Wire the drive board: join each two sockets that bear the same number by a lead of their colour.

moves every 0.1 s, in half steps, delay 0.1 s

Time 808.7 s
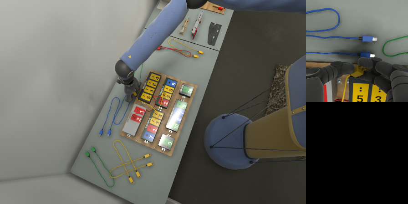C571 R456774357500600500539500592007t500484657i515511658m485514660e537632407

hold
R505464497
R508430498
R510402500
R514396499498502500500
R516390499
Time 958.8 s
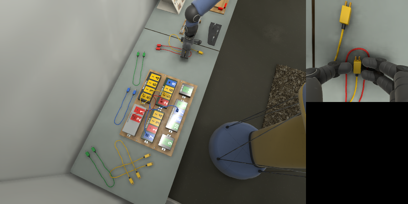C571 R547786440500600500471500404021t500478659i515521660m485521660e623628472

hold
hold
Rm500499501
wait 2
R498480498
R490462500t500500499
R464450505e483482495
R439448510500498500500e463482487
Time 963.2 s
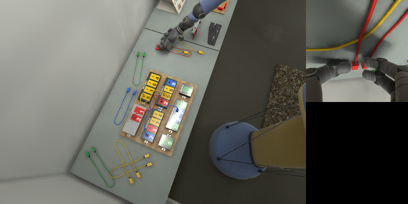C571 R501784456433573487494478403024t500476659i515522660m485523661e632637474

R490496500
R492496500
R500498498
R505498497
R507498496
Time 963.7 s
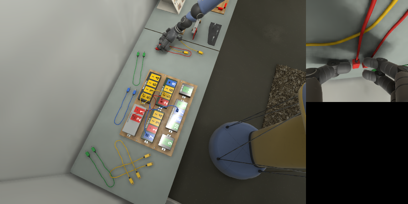C571 R499784457433573487494478403024t500476659i515522660m485523661e631638474

R505498497
hold
R504498497
hold
hold
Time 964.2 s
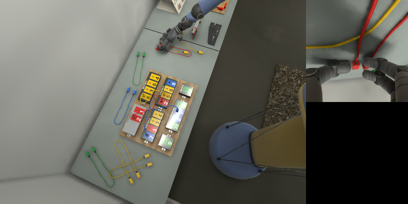C571 R499784456433573488494478403024t500476659i515522660m485523661e631638474

hold
Rt500506499i500495500m500494499
hold
Rt500505500i500495500
Rt500503500i500495500m500495500
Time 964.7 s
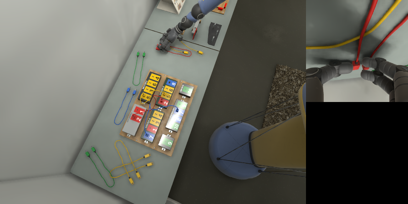C571 R500784456433573487494478403015t500481658i515519660m485518660e631638474

Rt500502500i500495500m500495500
Rt500503500i500495500
Rt500503500i500495500m500495500
Rt500504500i500495500m500495500
Rt500499500i500499500
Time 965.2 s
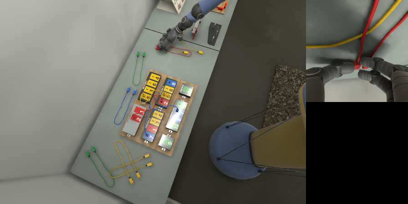C571 R500784456433573487494477403008t500484659i515515661m485512660e631638474

Ri500500499m500495500
Rm500495500
Rm500495500
Rm500495500
Rt500504498i500498499m500499499
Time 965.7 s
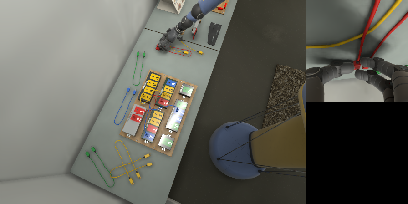C571 R500784456433573487494477403005t500483659i515516660m485505660e631638474

Rt500507497i500495499m500498498
Rt500509496i500493498m500497497
Ri500493498
Rt500505498i500494498m500497499
Rt500504498i500495498m500497499
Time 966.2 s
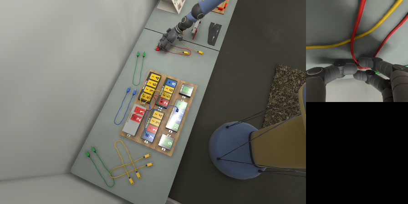C571 R500784456433573487493478403000t500489656i515513659m485503658e631638474

hold
Rt500505498i500494498m500496499
Rt500503499i500497499m500498499
Rt500501500i500499500m500500499
Rt500498500i500501500m500502500
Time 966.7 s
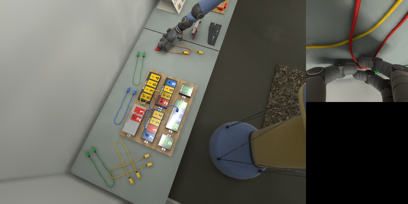C571 R500784456433573488493478403000t500490657i515513659m485502658e631638474

Rt500497500i500503500m500503500
Rt500495500i500505500m500504500
Rt500492500i500509500m500511500
Rt500490501i500514501m500517501
Ri500514501
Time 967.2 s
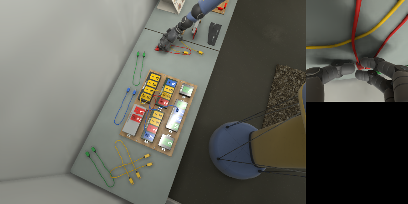C571 R500784456433573487494478403008t500483657i515518659m485509658e631638474

Rt500495501i500505501m500510501
Ri500498501m500505501
hold
Rt500499501i500496500
hold
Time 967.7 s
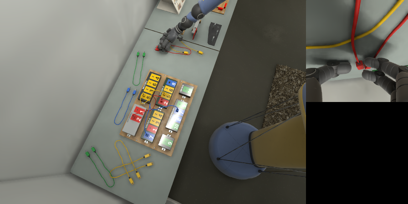C571 R500784456433573488494478403024t500476658i515524660m485522660e631638474

hold
R504488499498500500500
R506480499
R508468498
R509464496
R506472499
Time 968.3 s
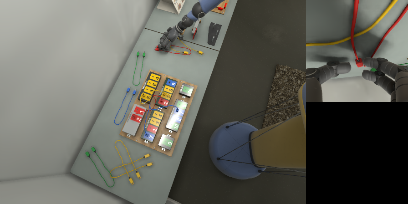C571 R500781456433573487494477403024t500476659i515523660m485522660e633636475

R504486497
hold
hold
hold
hold
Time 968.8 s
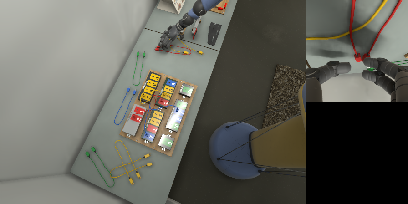C571 R501778456433573487494477403024t500476659i515523660m485522660e635635476

R499498496502488498500e480500494
R495500495501476496500
R493502493501468494500
R493504493500468492500
R493502493500470492500
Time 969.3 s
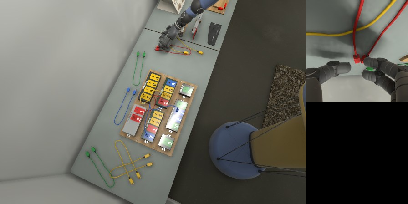C571 R500779455438575478507477403024t500476659i515523660m485522660e632634475

R494500491501472494500
R497498495501482496500
hold
hold
hold
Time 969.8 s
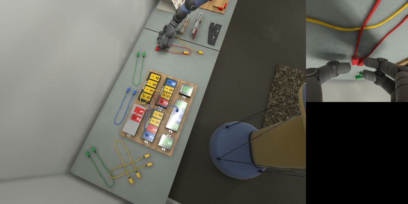C571 R499780454446578467524477406024t500476659i515523660m485522660e626634473

R501502496
R501506496
R499510496
R497510496
R499508496
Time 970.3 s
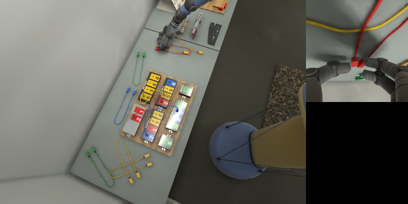C571 R499782454447578467524477406024t500476659i515523660m485522660e625635472

R502506498
R502504500
R502502500
R502500500
hold
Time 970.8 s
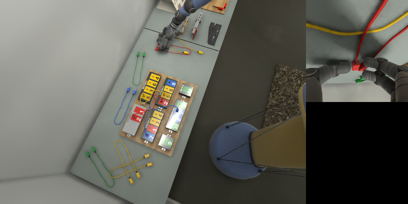C571 R498784454446578467524477406024t500476659i515523660m485522660e623637471

R504498497
hold
R504498497498500500500t500504500i500496500m500496500
Rt500505500i500495500m500495500
Ri500495500
Rt500504500i500495500m500495500
Rt500503500i500495500m500495500
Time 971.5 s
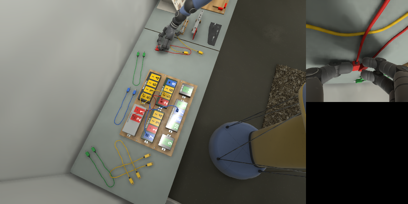C571 R498785454446578467524477406016t500480659i515520660m485518660e624637471

Rt500503500i500495500m500495500
Rt500503500i500495500m500495500
Rt500504500i500495500m500495500
Rt500504500i500495500m500495500
Rt500499500i500498500m500495500
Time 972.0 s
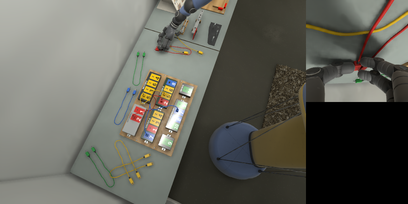C571 R498784454446578467524476406007t500484659i515516660m485512660e624637471

Rt500500498i500498499m500500499
Rt500503497i500496498m500499498
Rt500508496i500492497m500496497
hold
hold
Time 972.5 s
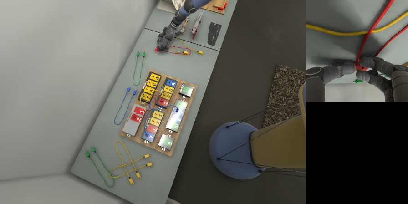C571 R498784454446578467524476406001t500487657i515514659m485508658e623637471

Ri500493498
Rt500503499m500498500
hold
Rt500504499m500497500
Ri500493497
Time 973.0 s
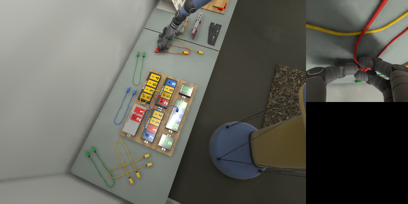C571 R498784454446578467524476406000t500490656i515512659m485505658e624637471

hold
Rt500502498i500495498m500499499
Rt500496500i500501500m500506501
Rt500488502i500509501m500515501
Rt500485504i500512502m500518502
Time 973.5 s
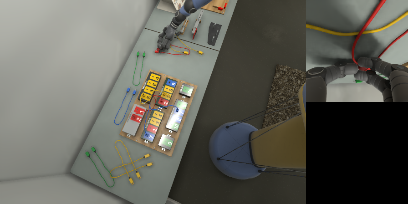C571 R498784454446578467524476406000t500491657i515510658m485505658e624637471

Rt500488501i500513502
Rt500494500i500511502
Rt500496500i500506501
Ri500501500
Ri500498500
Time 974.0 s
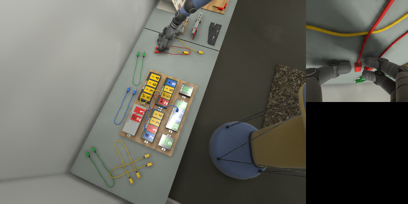C571 R498785454446578467524476406024t500477658i515525660m485522660e624637471

Rt500498501
Ri500498500
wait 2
R502502502
R504504501t500498501
R504504501
hold
Rt500497502
hold
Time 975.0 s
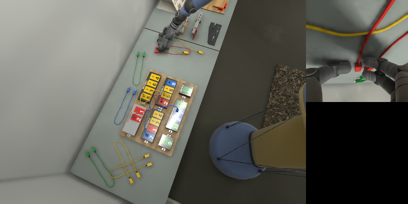C571 R498785454446578468524477406023t500477658i515523660m485522660e623637471

hold
R504504499500498500500e484504493
R503502495502496502500e482502493
R498502492502496502500t500496502e484508493
R496502489
R491502487
R487502488
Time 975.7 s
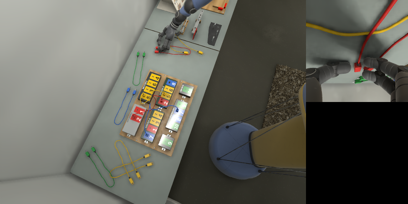C571 R498785454446578468526479406024t500475658i515522659m485522660e622636471

R485502489t500498502
R488502490i500501502
hold
R501504496
R504506497
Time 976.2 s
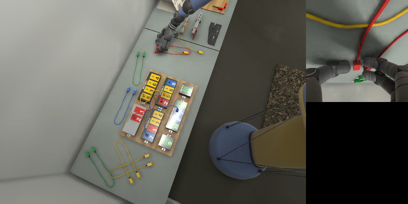C571 R496785452446578468526479406024t500475658i515522659m485522660e620636470

R504508497t500499502i500502502
hold
R503510495i500502503
hold
Ri500502503
Rt500503501i500497502m500496500
Rt500504500i500496501m500495500
Rt500505500m500495500
Rt500504500i500496501m500495500
Ri500496501m500495500
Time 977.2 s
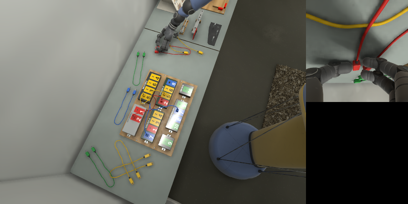C571 R496785452447578468526479406018t500479659i515521659m485518660e620637470

Rt500503500m500495500
Rt500504500i500501502m500495500
Rt500504500m500495500
Rt500504500m500495500
Rt500504500i500502502m500495500
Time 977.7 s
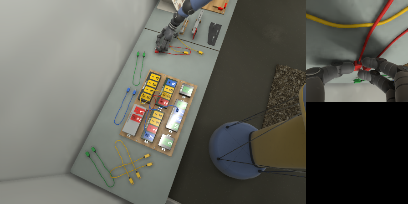C571 R496785452447578467526478406010t500484659i515521658m485512660e620637470

Rt500500499i500501501m500499499
Rt500502498i500498501m500498499
Rt500505496i500496500m500497498
Rt500506496i500495500m500496498
Ri500495500m500496498
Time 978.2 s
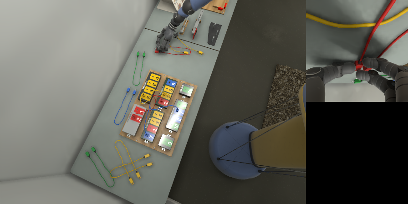C571 R496785452447578467526478406006t500486658i515521657m485508659e620637470

Rt500504498m500497499
hold
Ri500494500
Rm500499500
Rt500505497i500493499m500498499
R504504501500500500500t500507497i500491499m500497499
R504502501m500497498
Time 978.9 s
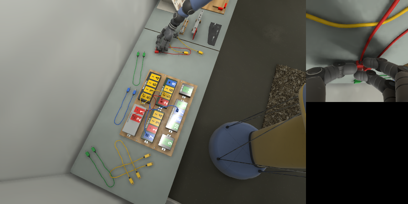C571 R496785452447578467526478406001t500489657i515521658m485504657e620637470

R504502501500500500500i500490498m500497498
Rt500507496m500496498
Ri500489497
hold
Rt500509495i500486496m500495498
R504500499t500514491i500482493m500492495
R504498499
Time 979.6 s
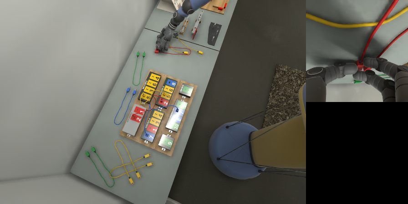C571 R496785452447578467526477406000t500490657i515521659m485501657e620637470

R504494497t500515490i500481491m500491494
R504488497i500480491m500492495
R504484497i500480490
R502478498t500512493i500482491m500494497
R502472498t500509495i500485492m500496498
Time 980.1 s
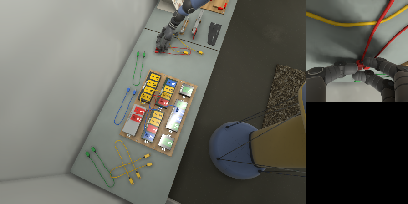C571 R496783452447578467526477406000t500490657i515521661m485500656e621636471

R502466498t500506497i500487494m500499499
R502460498t500506497i500488494m500499499
R502460498
R502472500
hold
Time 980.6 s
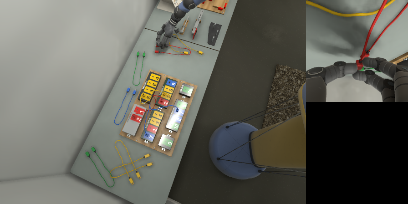C571 R496775452447578467526478406000t500489658i515520660m485501658e625632473

hold
hold
R525468493498504498500
R551438490493510497500
R572416491491518496500t500508496i500487493m500497498e590460531
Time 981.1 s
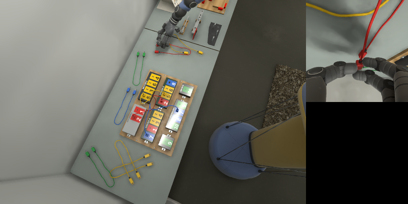C571 R499771452447578467524476406000t500489658i515520660m485501658e627630474

R575412489487522495500t500510494i500486492m500495497e595464527
R577410486484528493500t500511493i500484491m500494496e603466524
R576412482482532491500t500513492i500483491m500493496
R573412479480534492500t500515491i500481490m500492495
R574414475478536492500t500516489i500480488m500491494
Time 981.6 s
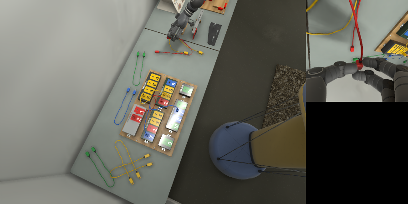C571 R518749449444577471499464407000t500489659i515520660m485500657e655620482

R576412470476538493500
R574414462474540491500t500517489i500479488m500491494
R570418453474542491500
R564420442472544491500
R546430425470544494500e564500493
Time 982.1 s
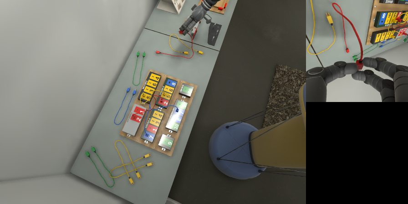C571 R537728441440576476464448423000t500490659i515521661m485499657e684617483

R527440411470546494500e532506496
R496460399468546494500e482506502
R471480396466546495500
R448498396466546495500
R437506401465548497500i500478487
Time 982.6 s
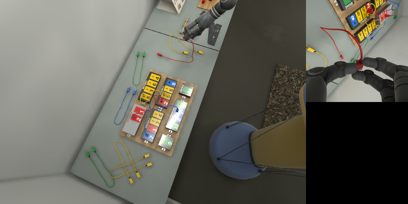C571 R538717417435574482435434461000t500490659i515521661m485499657e686617483

R431512404465548497500
R433514410465548499500
R431512410463548499500e367502486
R431514414464548501500e367504478
R428514415464548501500
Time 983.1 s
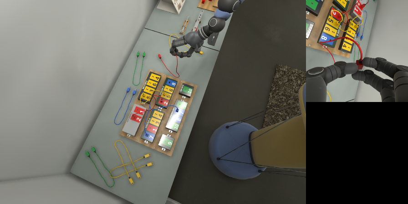C571 R519721394431571488428433514000t500490659i515521661m485499657e652618481

R429518412464546501500
R425516413464544503500
R426516417464542503500e379524449
R426516417464542505500e383526446
R429514421468540504500e390530443
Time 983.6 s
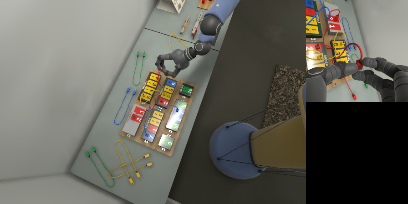C571 R500726372427568494444445561000t500490659i515521661m485499657e617622470

R449512441476528503500t500516490e426526458
R468506462484516503500e459522472
R483502479490510502500e485526485
R485502478492510502500t500513492i500480488m500493495e489540488
R483502477493510504500t500510495i500482490m500496497e500562490
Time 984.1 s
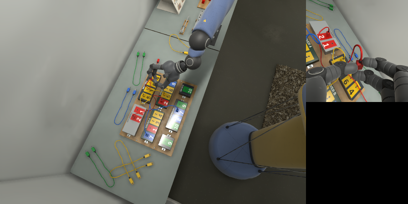C571 R489729360425566497459456580000t500490659i515521661m485499658e599629460

R481504475493508504500t500506497i500485491m500498498e510578490
R481504477492508502500t500507496e517584492
R479504476490510502500t500511494i500483490m500495496e513586485
R476506470488512502500t500508496i500486492m500497498e510592478
R472506465489514504500e504592471
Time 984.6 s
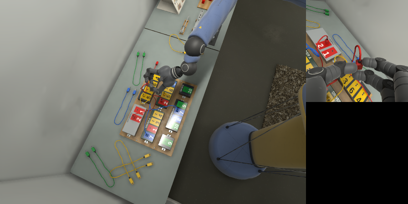C571 R483731354424565499466463586000t500489660i515520660m485500658e600647456

R472510463489514504500t500507496m500498498e501588465
R472510461489514504500t500508495m500497497e498582462
R461518449485518505500t500511494i500484491m500495497e490588449
R449532431479522506500t500512493i500483490m500494496e487610427
R446556425475524507500t500511494i500484491m500495497e497628413
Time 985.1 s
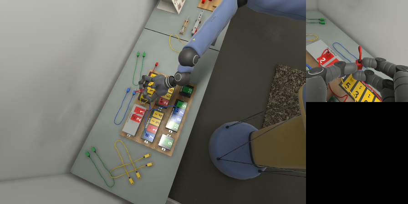C571 R474736343423564502480474594000t500489660i515520660m485500658e599670446

R454576434477524507500t500513493i500482490m500494496e511628412
R470582451481520506500t500514491i500481489m500492495e519608425
R485576466487514507500t500516489i500480487m500491493e523582442
R494562479493508506500t500517488i500479487m500490492e524560456
R497548486t500519486i500481492e522546467
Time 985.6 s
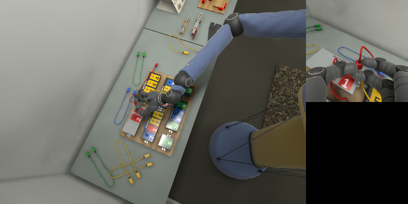C571 R465755330422562504497490599000t500489660i515520660m485499658e602700425

R496526493m500491493e512526481
R500512492t500518487i500482492e504512491
Rt500515489i500482491m500493495
R502498498500500502500t500512492i500484493m500495497
Rt500509494i500487494m500498498
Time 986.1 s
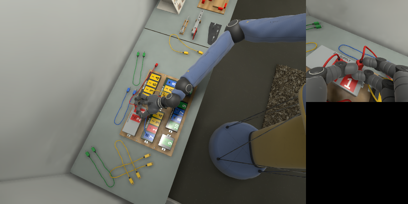C571 R464760329421561504498491600000t500491659i515521662m485499658e605707420

hold
hold
R503500495500502502500
R505506493502504502500e503512487
R506510491503506504500e504518481
R506512491503506504500e502518481
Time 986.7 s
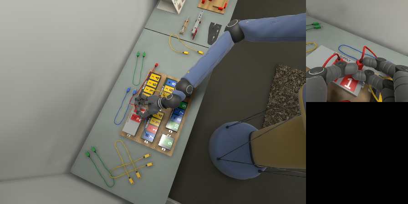C571 R464761328421561506499490600000t500490659i515521662m485500658e605707419

R506512489503506504500m500496498e495510487
R506512489503506504500
R505508493
R504502497
hold
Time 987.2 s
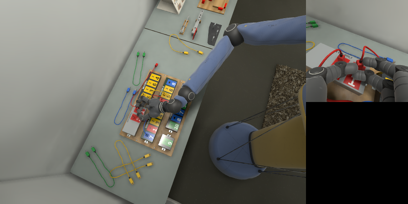C571 R465765327420559510504489599000t500490659i515521662m485500658e603709416

hold
hold
R502500498500498502500
R500502498503498504500
R500502500502498502500
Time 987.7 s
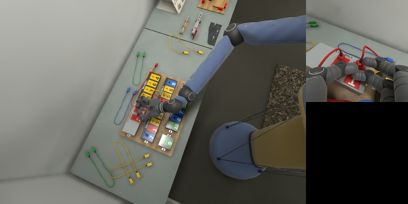C571 R465765327419558510504488599000t500490659i515521662m485500658e603709416

R500500498
R502500498
R500500498
hold
R502500498
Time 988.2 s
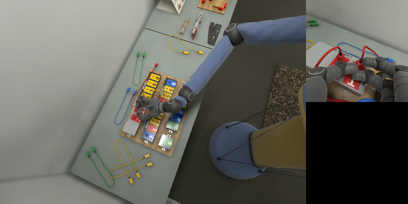C571 R465766327419558510503488599000t500490659i515521662m485500658e603709416

hold
R502498498
hold
hold
R502498498
